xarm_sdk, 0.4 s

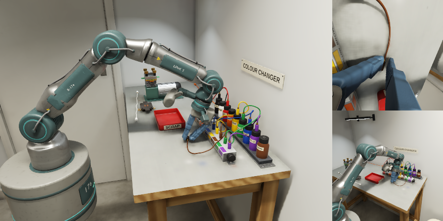R 589 57 24, -38 2 -93, -93 4 38, 11. Base. Camera 577 -801 506, -7 92 -39, 100 6 -4
arm.set_servo_cartesian([589.3, 57.0, 24.2, 157.9, 0.3, -92.7])
arm.set_gripper_position(107)
base.move(0.0, 0.0, 0.0)

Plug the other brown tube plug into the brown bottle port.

arm.set_servo_cartesian([587.7, 57.0, 8.9, 157.9, 0.3, -92.7])
arm.set_gripper_position(3)
base.move(0.0, -0.2, 0.0)
